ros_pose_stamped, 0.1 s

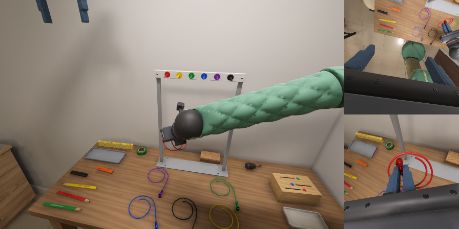R 682 134 278, 62 39 -67, 53 -85 -1, 8. L 601 415 690, 0 0 -100, 0 -100 0, 110. Camera 151 22 651, 88 18 -45, 20 -98 0
right_pose: {position: {x: 0.6818, y: 0.1344, z: 0.2783}, orientation: {x: -0.880, y: -0.251, z: -0.387, w: 0.113}}
right_gripper: {position: 0.0077}
left_pose: {position: {x: 0.6013, y: 0.4154, z: 0.6903}, orientation: {x: 1.000, y: 0.000, z: -0.001, w: 0.001}}
left_gripper: {position: 0.1100}

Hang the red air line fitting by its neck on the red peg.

right_pose: {position: {x: 0.6800, y: 0.1439, z: 0.3105}, orientation: {x: -0.863, y: -0.200, z: -0.452, w: 0.104}}
right_gripper: {position: 0.0000}
left_pose: {position: {x: 0.6015, y: 0.4156, z: 0.6902}, orientation: {x: 1.000, y: 0.000, z: 0.000, w: 0.000}}
